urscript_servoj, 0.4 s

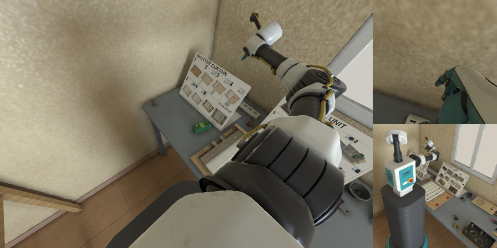R joints 2 77 66 44 -56 96, 385 -814 1107, 48 -3 -88, -13 -99 -4, 50, tips 15 2 125, 15 91 126, 6 43 75, -10 40 66, -21 39 60. Torso joints 449. Base. Head -42 54. Camera 45 -56 1542, 44 -39 -81, -67 -74 0
servoj([0.0434, 1.3409, 1.1590, 0.7636, -0.9747, 1.6775])
rq_move(122)
set_thumb([0.015, 0.002, 0.125])
set_index([0.015, 0.091, 0.126])
set_middle([0.006, 0.043, 0.075])
set_ring([-0.010, 0.040, 0.066])
set_little([-0.021, 0.039, 0.060])
set_torso([0.449])
set_base([0.000, 0.000, 0.0000])
set_head([-0.7320, 0.9441])

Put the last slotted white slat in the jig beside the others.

servoj([0.2139, 1.2145, 1.0293, 0.7240, -0.9536, 1.4765])
rq_move(121)
set_middle([0.006, 0.043, 0.074])
set_base([0.000, 0.000, -0.0001])
